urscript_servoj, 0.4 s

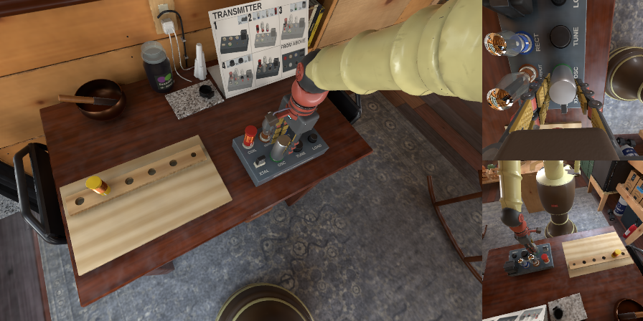R joints 6 33 30 73 0 44 68, 689 -64 132, -1 0 -100, -96 -29 1, 43. Torso joints 255. Camera 381 183 707, 42 -17 -89, -19 -98 10
servoj([0.0972, 0.5801, 0.5201, 1.2751, -0.0035, 0.7671, 1.1788])
rq_move(172)
set_torso([0.255])

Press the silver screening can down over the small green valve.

servoj([0.0970, 0.5920, 0.5251, 1.2709, -0.0035, 0.7535, 1.1791])
rq_move(189)
